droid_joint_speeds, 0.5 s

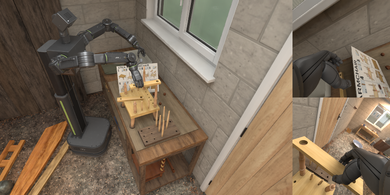R joints 119 21 -127 78 83 -77 117, 652 -186 452, 16 9 -98, 50 -87 0, 35, tips 13 13 105, 18 60 105, 3 59 105, -11 59 102, -23 57 91. L joints 111 63 -122 98 66 -62 92, 575 374 358, 6 -20 -98, -71 -70 10, 52, tips 13 -7 104, 17 -72 105, 3 -72 105, -10 -72 102, -23 -74 92. Torso joints 825. Base. Camera 800 -1169 1243, -8 73 -68, 99 12 2

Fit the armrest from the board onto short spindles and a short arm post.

[-0.01, 0.07, -0.01, 0.10, -0.09, 0.12, -0.02, 0.75, 0.000, 0.000, 0.000, 0.000, 0.000, 0.000, 0.000, 0.000, 0.000, 0.000, 0.000, 0.000, 0.000, 0.000, 0.000, 0.00, 0.00, 0.00, 0.00, 0.00, 0.00, 0.00, 0.35, 0.000, 0.000, 0.000, 0.000, 0.000, 0.000, 0.000, 0.000, 0.000, 0.000, 0.000, 0.000, 0.000, 0.000, 0.000, 0.000, 0.000, 0.000, 0.000]
